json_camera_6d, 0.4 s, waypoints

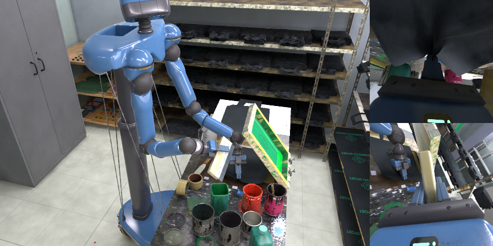R 194 135 1500, 83 14 54, 55 -38 -74, 26. L 310 310 1769, 5 100 -8, 100 -5 -3, 2. Base. Camera 1255, -2 -85 -53
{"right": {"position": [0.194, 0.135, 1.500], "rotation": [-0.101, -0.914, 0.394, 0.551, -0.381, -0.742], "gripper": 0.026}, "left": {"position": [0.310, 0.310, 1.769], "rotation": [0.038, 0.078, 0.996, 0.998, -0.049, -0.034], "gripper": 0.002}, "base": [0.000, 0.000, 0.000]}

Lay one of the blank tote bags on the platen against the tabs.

{"right": {"position": [0.194, 0.134, 1.500], "rotation": [-0.101, -0.912, 0.397, 0.551, -0.383, -0.741], "gripper": 0.000}, "left": {"position": [0.310, 0.309, 1.770], "rotation": [0.038, 0.086, 0.996, 0.998, -0.048, -0.034], "gripper": 0.046}, "base": [0.000, 0.000, 0.000]}
